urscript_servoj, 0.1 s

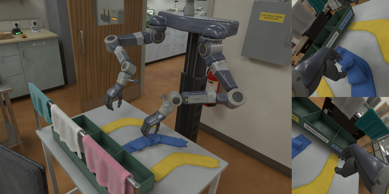R joints 31 77 -107 97 -144 65 -97, 518 -81 153, 0 0 -100, 100 2 0, 33, tips 15 23 124, 21 70 125, 4 71 125, -13 71 122, -28 73 109. L joints 72 45 -109 102 32 -48 16, 450 153 75, 1 0 -100, -88 47 -1, 40, tips 15 -19 124, 21 -74 125, 4 -75 125, -13 -75 121, -28 -77 109. Torso joints 677. Base. Camera 1133 829 794, -61 -65 -46, -74 67 4
servoj([0.5482, 1.3352, -1.8743, 1.6964, -2.5211, 1.1413, -1.7010]) # right
rq_move(168) # right
set_thumb([0.015, 0.023, 0.124]) # right
set_index([0.021, 0.070, 0.125]) # right
set_middle([0.004, 0.071, 0.125]) # right
set_ring([-0.013, 0.071, 0.122]) # right
set_little([-0.028, 0.073, 0.109]) # right
servoj([1.2508, 0.7937, -1.9024, 1.7760, 0.5663, -0.8461, 0.2761]) # left
rq_move(148) # left
set_thumb([0.015, -0.019, 0.124]) # left
set_index([0.021, -0.074, 0.125]) # left
set_middle([0.004, -0.075, 0.125]) # left
set_ring([-0.013, -0.075, 0.121]) # left
set_little([-0.028, -0.077, 0.109]) # left
set_torso([0.677])
set_base([0.000, 0.000, 0.0000])

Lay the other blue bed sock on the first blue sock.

set_index([0.021, 0.071, 0.125]) # right
set_little([-0.027, 0.073, 0.109]) # right
servoj([1.3582, 0.8859, -1.9926, 1.8289, 0.6954, -0.7656, 0.1545]) # left
set_index([0.021, -0.075, 0.126]) # left
set_base([0.000, 0.000, -0.0001])
